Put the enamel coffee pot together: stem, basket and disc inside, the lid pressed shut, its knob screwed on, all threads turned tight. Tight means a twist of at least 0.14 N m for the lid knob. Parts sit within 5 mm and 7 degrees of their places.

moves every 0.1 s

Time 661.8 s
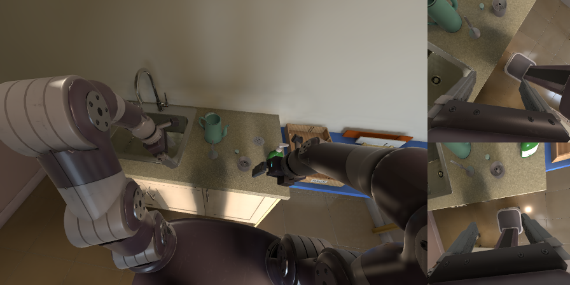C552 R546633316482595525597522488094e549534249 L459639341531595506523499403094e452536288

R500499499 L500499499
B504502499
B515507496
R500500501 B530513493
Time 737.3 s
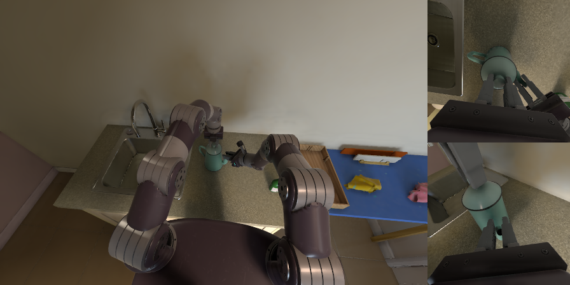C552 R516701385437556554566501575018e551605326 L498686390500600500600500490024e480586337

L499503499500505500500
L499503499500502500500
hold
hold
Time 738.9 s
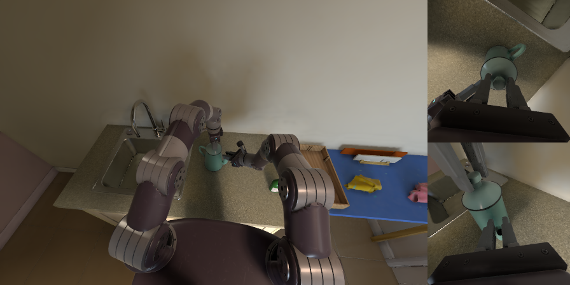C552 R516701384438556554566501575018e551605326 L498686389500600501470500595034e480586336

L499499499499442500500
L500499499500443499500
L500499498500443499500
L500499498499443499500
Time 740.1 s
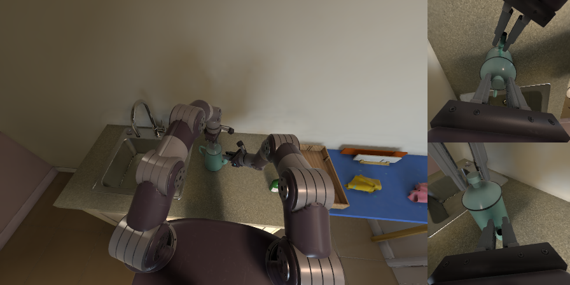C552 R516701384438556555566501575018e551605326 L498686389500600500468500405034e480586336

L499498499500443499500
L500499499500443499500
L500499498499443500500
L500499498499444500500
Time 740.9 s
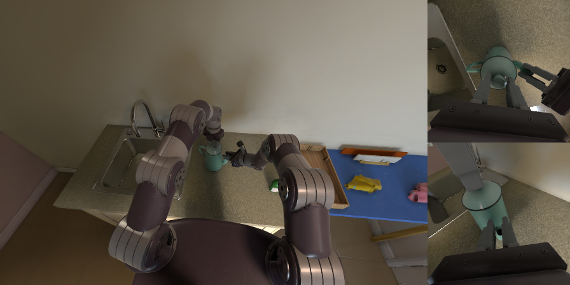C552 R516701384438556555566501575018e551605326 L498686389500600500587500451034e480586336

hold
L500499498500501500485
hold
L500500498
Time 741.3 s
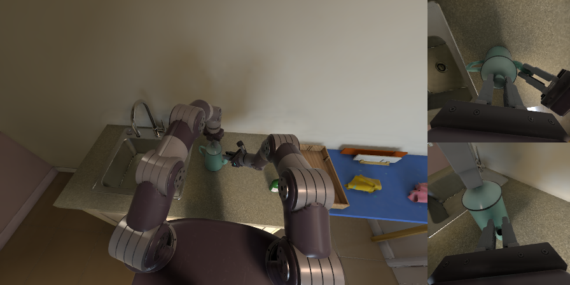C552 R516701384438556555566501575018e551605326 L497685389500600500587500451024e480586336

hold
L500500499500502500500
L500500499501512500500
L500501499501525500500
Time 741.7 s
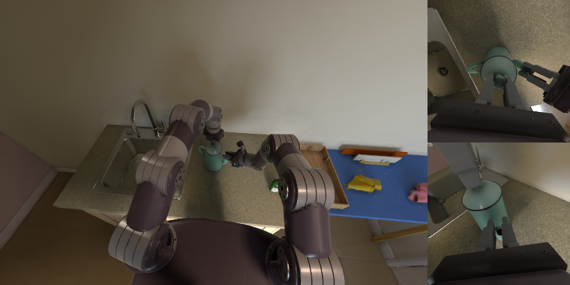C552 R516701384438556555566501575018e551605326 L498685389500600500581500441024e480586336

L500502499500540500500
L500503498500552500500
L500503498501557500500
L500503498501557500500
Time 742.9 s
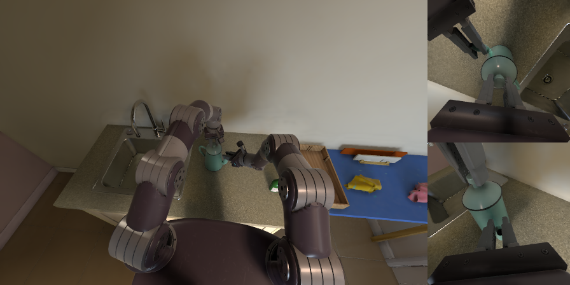C552 R516701385437556554566501575017e551605326 L498686390500600501401500489024e480586336

L499503496500558501500
L499504496499557501500
L499504496500557501500
L498504496500558501500
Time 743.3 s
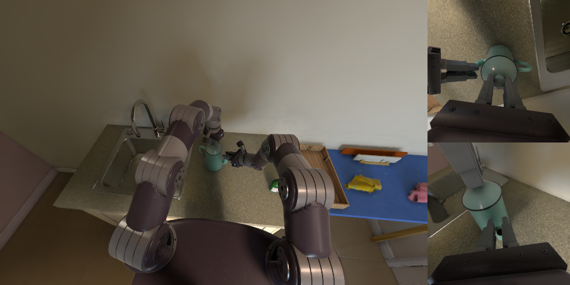C552 R516701384437556554566501575018e551605326 L498686390501600501425501566024e480586336

L498504496500558502500
L498504497501558502500
L498504497501558502500
L498504498501558501500
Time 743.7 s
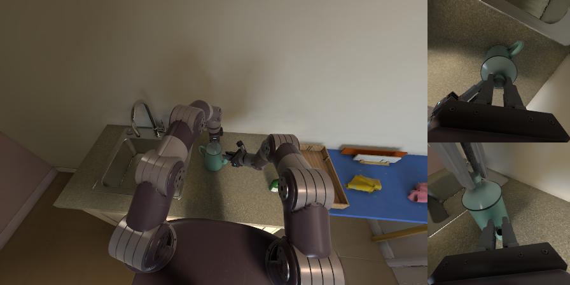C552 R516701385438556554566501575017e551605326 L498686390501600500498500600024e480587336

L498504498501558501500
L498504498501558501500
L498504498501559501500
L498503497501559501500
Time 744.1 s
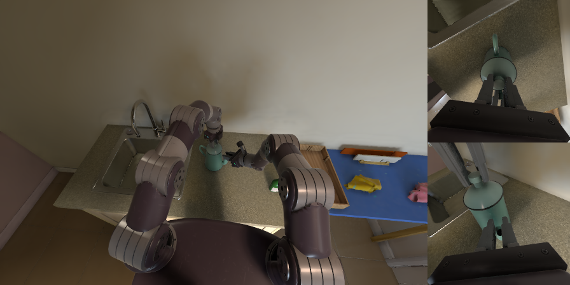C552 R516701384437556554566501575017e551605326 L498686390501600501572499570025e480587336

R500499502501500499497 L499503496500559501500
R500499502 L499503496499558501500
L499503495499550501500
L498503496500538501500
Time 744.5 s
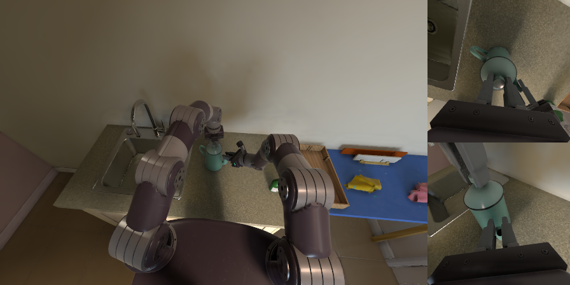C552 R515701384437556554566501576017e551605326 L498686390501600501600499504025e480587336

L497503497500525501500
L497502498499514501500
L498502498499508501500
hold
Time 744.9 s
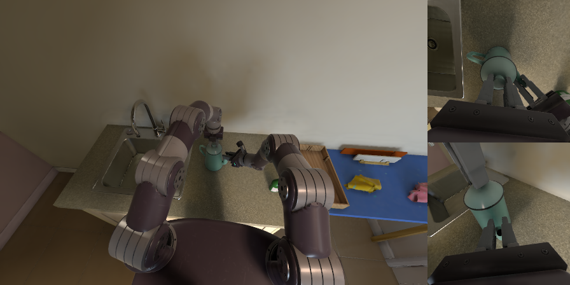C552 R516701384437556554566501576017e551605326 L498686390500600501599500487024e480587336

hold
R501499501501501499539 L498502497499501500522
hold
R500499501
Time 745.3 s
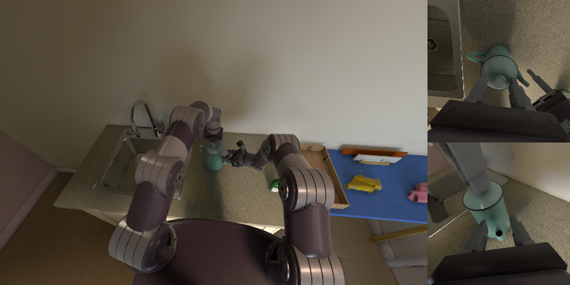C552 R516701385438556554566500575056e551605326 L498687389501600500599499486046e480587336

hold
hold
hold
R500498498
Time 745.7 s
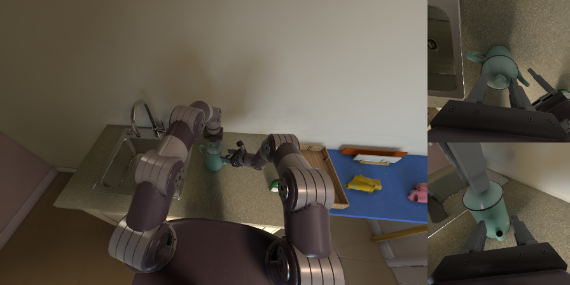C552 R516701385438556555566500575056e551605326 L498687389500600500599500486046e480587336

R503496496 L500494499
R507493492 L499488499
R515486486 L495479497
R522480480500501500500 L490472494
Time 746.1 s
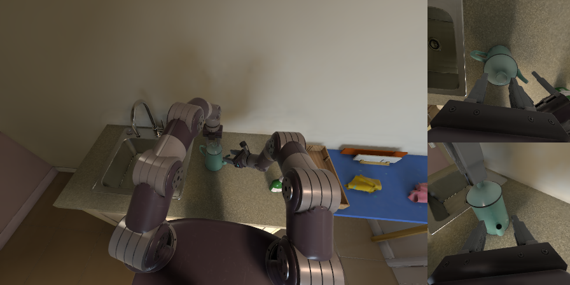C552 R520697380438556555567500575056e553601324 L496681389500600500599499486046e479583334

R526476476500504500500 L484470492
R528475475500507500500 L479474490
R526477478500508500500 L482482491500500501500
R521480482500508500500 L488489494
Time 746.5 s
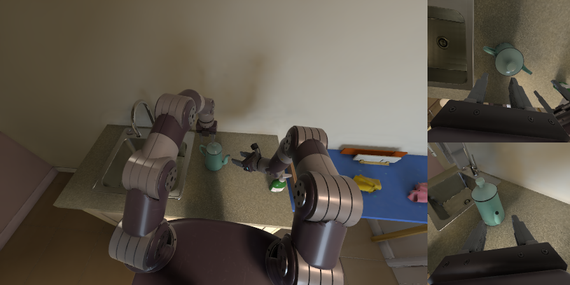C552 R532688372444556561574500568056e560589319 L489671386500600500599500486046e475573331

R515486488500506500500 L494495497
R510492493500503500500
R505496496 Le501494504
L500499499
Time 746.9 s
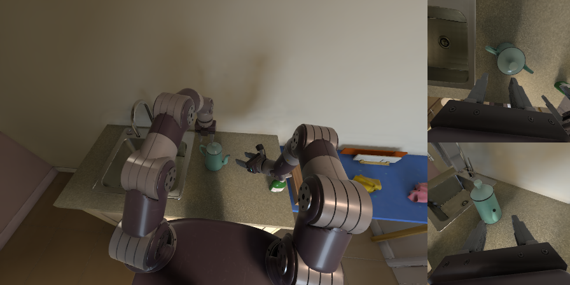C552 R535685369447556563576500564056e562585315 L488671386500600500599500486046e474572330

hold
hold
Le501494504
hold
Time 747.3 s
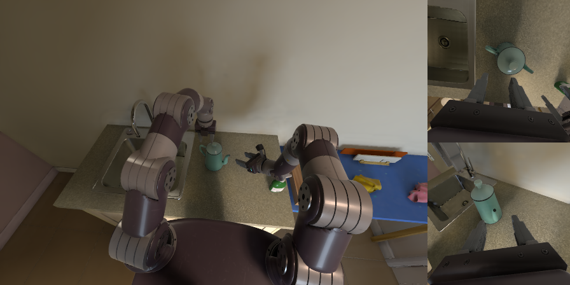C552 R535685369447556563576500564056e562585315 L488671386500600500599500486046e474572330

hold
hold
hold
hold
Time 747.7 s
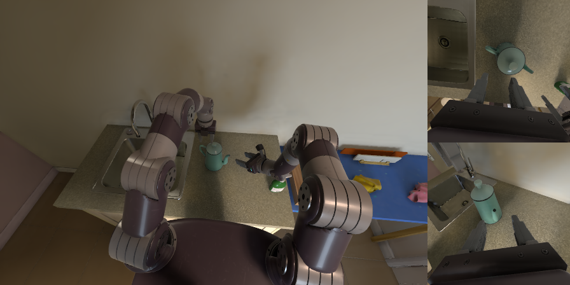C552 R535685369447556563576500565056e562585315 L488671386500600500599500486046e474572330

done
